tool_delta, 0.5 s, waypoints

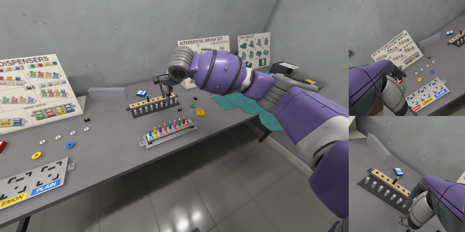R -41 320 445, -2 100 3, -42 -4 91, 14, tips 15 27 124, 15 68 126, 6 44 72, -10 40 65. L -439 119 6, 0 100 0, 43 0 -90, 96, tips 15 12 123, 21 -106 124, 4 -106 125, -13 -107 122. Base. Head -25 45. Camera 441, 0 70 71, 100 0 0

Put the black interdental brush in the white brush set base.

R544614515503500499499t500499500i500500500m500500502r500500501 L500500500500500500500 B500500500 E500500
